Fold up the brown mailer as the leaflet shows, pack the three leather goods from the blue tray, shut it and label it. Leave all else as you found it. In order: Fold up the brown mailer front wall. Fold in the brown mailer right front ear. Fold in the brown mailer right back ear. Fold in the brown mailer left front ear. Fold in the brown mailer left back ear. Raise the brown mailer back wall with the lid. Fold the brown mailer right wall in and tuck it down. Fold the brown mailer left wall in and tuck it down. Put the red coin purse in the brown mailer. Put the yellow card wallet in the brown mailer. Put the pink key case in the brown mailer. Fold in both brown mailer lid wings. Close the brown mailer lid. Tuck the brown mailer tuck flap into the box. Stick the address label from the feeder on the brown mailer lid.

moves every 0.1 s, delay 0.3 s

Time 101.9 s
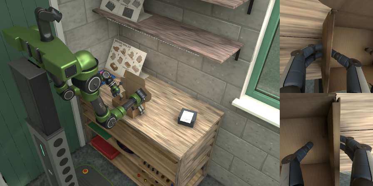C538 R491846631514599509575495434066t500455646i512538647m488538646e443786548 L454843666526596504571484431010t500512640i512485644m488485643e363787618

R499489497501500501500t500487499i500513500m500513500
R498470494503500503500t500483499i500514500m500514500 Lt500478488i500514496m500514496
R499451492505500505500t500487499m500511500 L499504499
R498444491505500506500t500498500
R499456492504500505500t500503500
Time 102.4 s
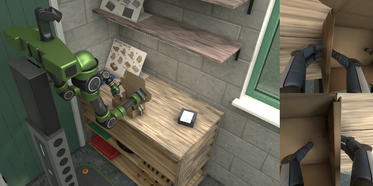C538 R491846631514599509575495434072t500453646i512542647m488542647e442786548 L454843666526596504571484431009t500511640i512485643m488485643e363787618

R499475496t500505500
Rt500503500
R500498500500500501500
hold
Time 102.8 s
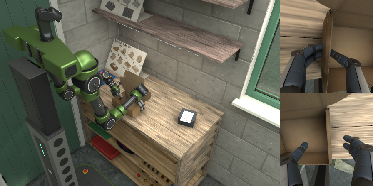C538 R490829629508599515575504434092t500443645i512552647m488552647e442787545 L454843666526596504571484432009t500511640i512484644m488484644e363787618

hold
hold
Rt500496500i500505500m500505500
Rt500481497i500520497m500520497
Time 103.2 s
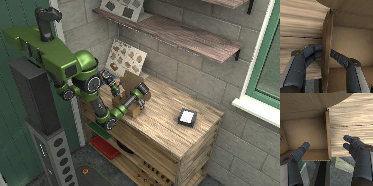C538 R491826628507599515575505434090t500446645i512552647m488552647e443787546 L454843666526596504571484432009t500511640i512484644m488484644e363787618

Rt500465491i500534491m500534491
Rt500458483i500538486m500538486
Rt500469484i500533484m500533484
Rt500482488 Lt500479487
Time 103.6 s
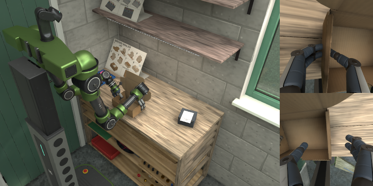C538 R491826628507599515575505434110t500436644i512563646m488563646e443787546 L454843666526596504571484431009t500511640i512484644m488484644e363787618

hold
Ri500504497
R499500499t500502501i500498501m500499501
R485499498500505502500t500506504i500494503m500495503 L499505499
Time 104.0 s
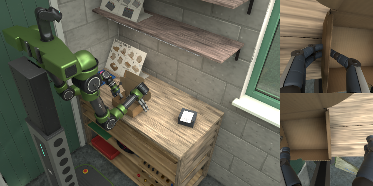C538 R491826628507599515575505434126t500400629i512600630m488600630e443787546 L454843666526596504571484431009t500511640i512484644m488484644e363787618

R466499495500512504500
R450499493500518506500t500504503i500494503m500495503 L499506500
R443499491499521507500t500501501i500500501m500501500
R442500492499521507500t500506504i500496503m500497503
R444501495500520507500t500499499i500499500m500499500
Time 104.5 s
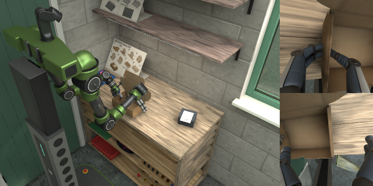C538 R486826628505599515571507430126t500403631i512595633m488597632e440787543 L454843666526596504571484432009t500510640i512484644m488484644e363787618

R450504501500518507500t500505503i500494503m500495503 L500505499
R458508509500516507500t500499499i500501499m500498500
R468512517500513505500
R477514522500510504500
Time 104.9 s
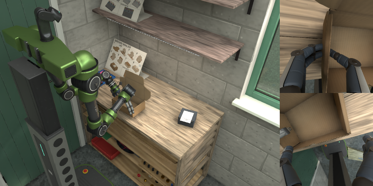C538 R466826626501599513551511415126t500407634i512592635m488595634e429789532 L454843666526596504571484432008t500510640i512484644m488485644e363787618

R485513520500507503500 Lt500478487
R491509515500505502500
R495505508
hold
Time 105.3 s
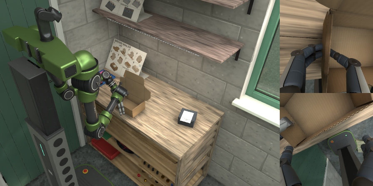C538 R454830630497599513535513407126t500407633i512592635m488593634e427790529 L454843666526596504571484432009t500510640i512484644m488485644e363787618

hold
hold
R500504499501501500500
R500509499501502500500
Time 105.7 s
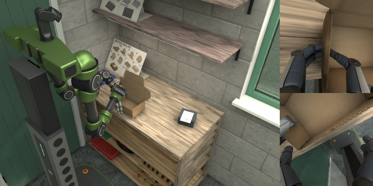C538 R451832634496599513531513406126t500406633i512593635m488593634e428790531 L454843666526596504571484432008t500510640i512484644m488485644e363787618

R500513498 Lt500478486m500514497
R500513498
R501513497 L499507499
R502515496 L499509499
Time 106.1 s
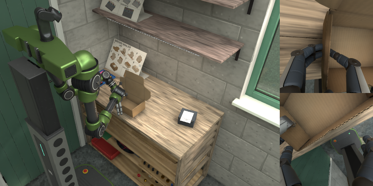C538 R451834634496599514530514406126t500406633i512593634m488593634e427790530 L454843666526596504571484432008t500510640i512484644m488485644e363787618

R502517495498500500500 L500511499
R503519494t500503502 L500512499t500485493i500519493m500518493
R504521493 L500513499
R504522492t500507504 L500513499
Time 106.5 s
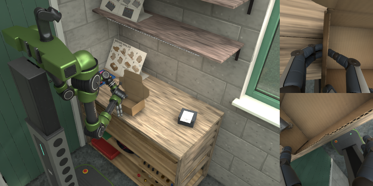C538 R452837634496599516529517406126t500403631i512593634m488593634e427790529 L454843666526596505571484432006t500508639i512484644m488485644e363786618

R503520494t500509506 L501513498
R502518495t500511507
Rt500512508
Rt500514508
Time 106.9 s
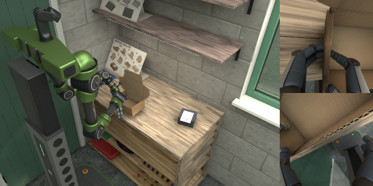C538 R452840633495598521529521407126t500399628i512593634m488593634e426789527 L453844667527596505571484432003t500508640i512488642m488488642e363786619

Rt500515509
Rt500517509 Lt500486493i500512497m500512497
R501517496t500517509 L501510498t500491496i500508499m500508499
R501519495t500517509 L500508499t500494497i500505500m500505500
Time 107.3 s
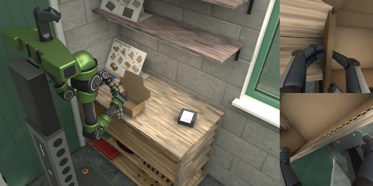C538 R453840632494597522528523407126t500400629i512593634m488593634e425790526 L454844667527596505571484432003t500509640i512488642m488489642e363786619

R501521494t500517508 L500506500t500496498i500503501m500503501
R500522495t500517508 L499504500t500497499i500501501m500501501
R500521495t500517509 Lt500498499i500501501m500501501
Rt500518509 Lt500496500i500503501m500503501
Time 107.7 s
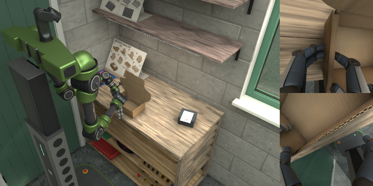C538 R453840632494597524528525407126t500403631i512593634m488593634e425790525 L454844666527596505571484431005t500511641i512489642m488489642e363786619

Li500502501m500503501
R499520495t500519509 Li500503500
Rt500520510 Li500503500
Lt500495498i500504499m500504499
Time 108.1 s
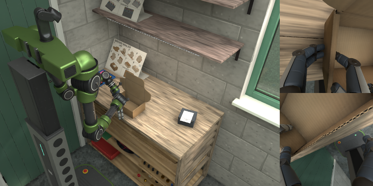C538 R454841632494597525528526408126t500403631i512593634m488593634e425790525 L453844666527596504571483432006t500512642i512488643m488488643e363787619

hold
Rt500514508i500496502m500495503 Lt500496499i500503500m500503500
Rt500515510i500488508m500488509 L500502500t500499500i500501500m500501500
Rt500513509m500488508 L499496499t500501500i500499500m500499500
Rt500513509i500489508m500488508 L498477498t500502500i500498500m500498500
R499515497t500513510i500489507m500487507 L497456497t500504500i500497500m500497500
